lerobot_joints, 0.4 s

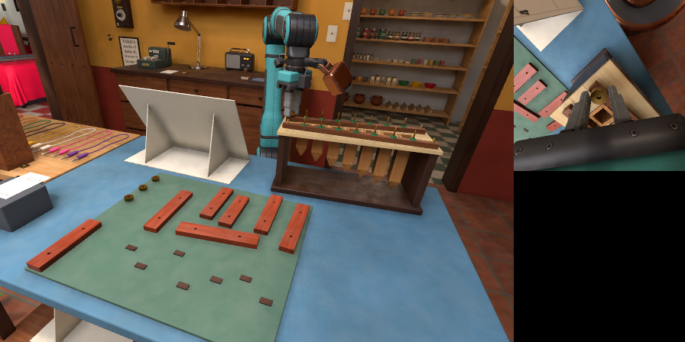R joints -5 -16 110 0 86 -43, 490 37 1011, 0 0 -100, -74 67 0, 29. Base. Camera 1351 -55 1248, -88 -1 -47, -3 100 4
{"j1.pos": -5.0, "j2.pos": -16.0, "j3.pos": 109.5, "j4.pos": -0.1, "j5.pos": 86.4, "j6.pos": -43.1, "grip.pos": 27, "forward.pos": 0.0, "left.pos": 0.0, "turn_left.pos": 0.0}

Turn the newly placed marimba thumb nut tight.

{"j1.pos": -4.9, "j2.pos": -16.1, "j3.pos": 109.5, "j4.pos": 0.0, "j5.pos": 86.2, "j6.pos": -101.8, "grip.pos": 27, "forward.pos": 0.0, "left.pos": 0.0, "turn_left.pos": 0.0}
